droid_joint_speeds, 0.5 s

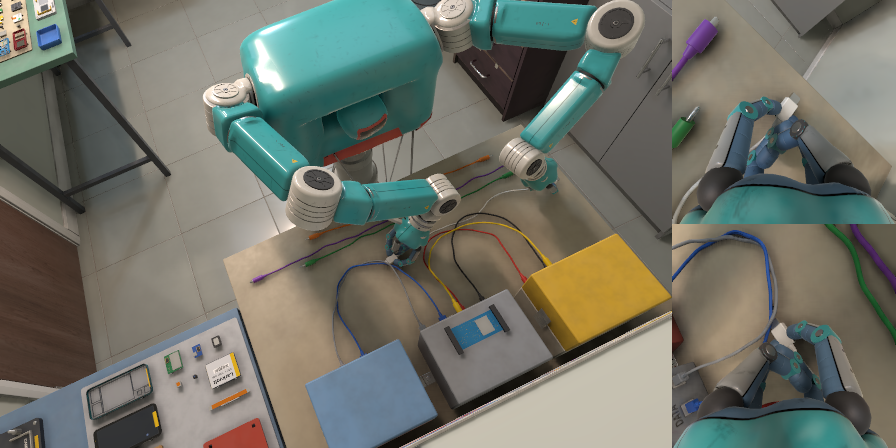R joints 101 7 -101 81 94 -96 -11, 400 -43 17, 12 -56 -82, -18 80 -57, 0, tips 0 24 79, 13 0 122, 0 -5 97, -12 0 122. L joints 90 67 -108 122 73 -92 -16, 376 393 28, 1 58 -82, 1 82 58, 0, tips 0 -24 80, 13 0 123, 0 5 97, -12 0 123. Torso joints 423. Base. Camera 774 -205 1021, -46 6 -89, 36 92 -13

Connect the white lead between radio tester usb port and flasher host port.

[0.04, -0.03, 0.05, -0.04, 0.03, -0.05, -0.01, 1.00, 0.000, 0.000, 0.000, 0.000, 0.000, 0.000, 0.000, 0.000, 0.000, 0.000, 0.000, 0.000, 0.00, 0.00, 0.00, 0.00, 0.00, 0.00, 0.00, 1.00, 0.000, 0.000, 0.000, 0.000, 0.000, 0.000, 0.000, 0.000, 0.000, 0.000, 0.000, 0.000, 0.000, 0.000, 0.000, 0.000]
